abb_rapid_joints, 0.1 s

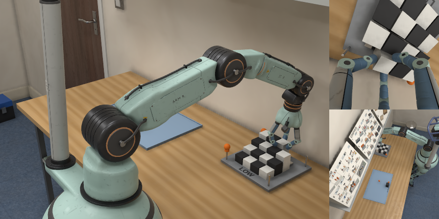R joints 5 64 49 9 64 -98, 673 -28 89, 0 14 -99, 3 99 14, 37, tips 0 -24 145, 24 13 146, -25 13 146. Torso joints 315. Base. Camera -469 -856 897, 53 72 -44, 80 -60 -3
MoveAbsJ [5.2,64.2,48.9,9.1,63.7,-97.8], vmax, fine, tool0;
g_MoveTo 37.1;
Set_thumb [0.0,-24.4,145.2];
Set_index [23.9,13.1,146.2];
Set_middle [-24.7,13.3,146.1];
Set_torso [315.5];
Set_base [0.0,0.0,0.0];

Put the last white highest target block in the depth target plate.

MoveAbsJ [5.2,64.2,48.8,9.1,63.6,-97.8], vmax, fine, tool0;
g_MoveTo 43.2;
Set_thumb [0.0,-28.4,145.2];
Set_index [26.9,15.1,146.2];
Set_middle [-27.7,15.3,146.1];
Set_base [0.0,0.2,0.0];
